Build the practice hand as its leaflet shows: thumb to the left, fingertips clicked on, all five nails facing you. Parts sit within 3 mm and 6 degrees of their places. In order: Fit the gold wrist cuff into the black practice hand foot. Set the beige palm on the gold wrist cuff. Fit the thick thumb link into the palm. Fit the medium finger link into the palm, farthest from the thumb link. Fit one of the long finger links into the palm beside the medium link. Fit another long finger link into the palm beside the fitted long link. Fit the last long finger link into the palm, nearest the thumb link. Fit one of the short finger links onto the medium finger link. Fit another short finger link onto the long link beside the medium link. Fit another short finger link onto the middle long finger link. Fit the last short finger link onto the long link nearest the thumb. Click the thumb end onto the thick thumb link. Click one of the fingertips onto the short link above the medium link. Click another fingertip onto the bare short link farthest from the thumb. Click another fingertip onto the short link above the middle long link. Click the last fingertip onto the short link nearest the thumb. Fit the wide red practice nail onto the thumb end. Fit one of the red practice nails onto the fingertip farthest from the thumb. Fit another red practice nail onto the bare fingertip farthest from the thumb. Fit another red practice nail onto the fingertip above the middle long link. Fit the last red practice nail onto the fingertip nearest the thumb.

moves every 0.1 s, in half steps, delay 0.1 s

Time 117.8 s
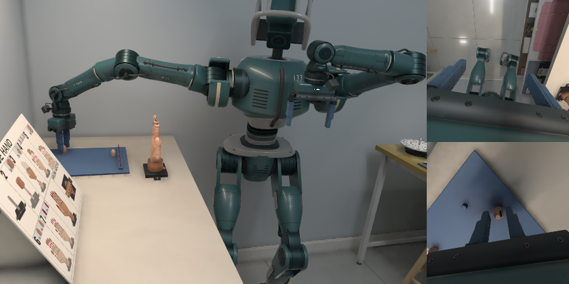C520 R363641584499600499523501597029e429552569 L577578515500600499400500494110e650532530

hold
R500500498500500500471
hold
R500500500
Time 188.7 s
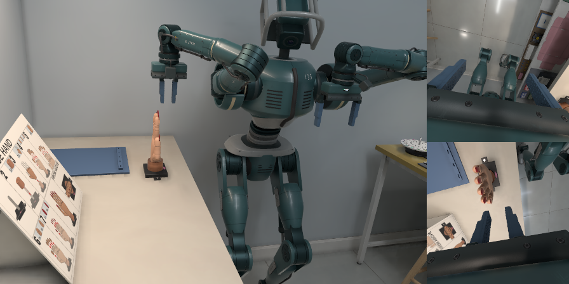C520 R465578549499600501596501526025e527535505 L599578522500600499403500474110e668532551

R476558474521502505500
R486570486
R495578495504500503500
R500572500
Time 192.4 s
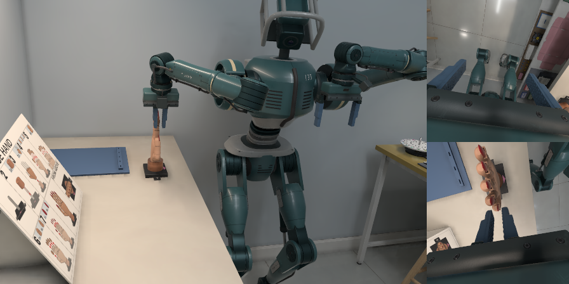C520 R460595544495599516597501525016e529553501 L599578522500600499403500474110e668532551

R518416513490500496514
R546430529477498494500
R572444546463498490500
R587454554457498487500e518392553
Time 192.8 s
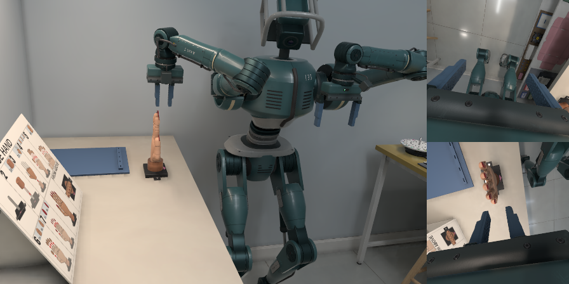C520 R465577547497600507597501526030e529540504 L599578522500600499403500474110e668532551

R587460552457498487500e518392564
R571470541465498489500e515414559
R550480530475498492500
R526490514
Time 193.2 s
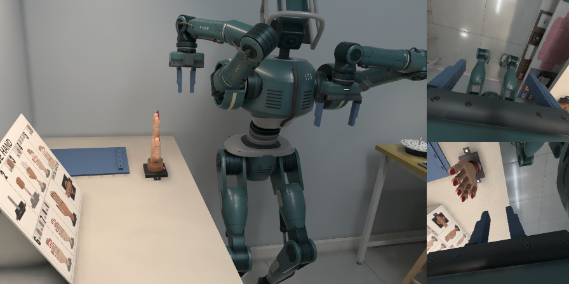C520 R482568557504597478596502526030e533518516 L599578522500600499403500474110e668531551

R510496504496500497500
hold
hold
hold
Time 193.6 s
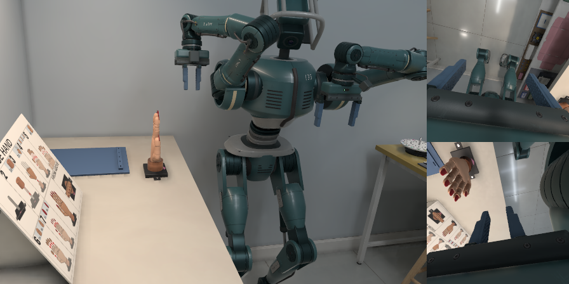C520 R485567559506596472596501526030e534515520 L599578522500600499403500474110e668532551

hold
hold
hold
hold
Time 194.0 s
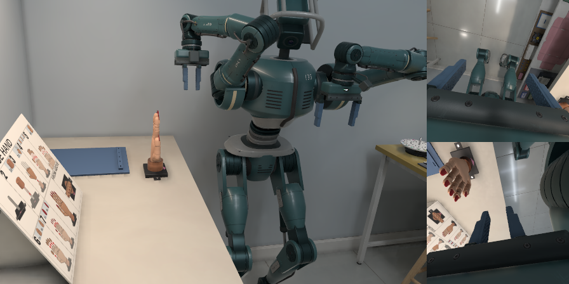C520 R485567559507596473596501526030e534515520 L599578522500600499403500474110e668532551

hold
hold
hold
hold
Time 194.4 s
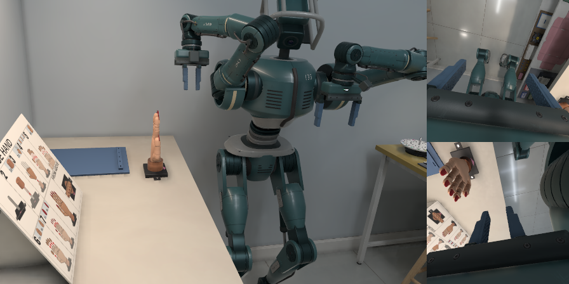C520 R485567559507596473596501526030e534515520 L599578522500600499403500474110e668532551

done
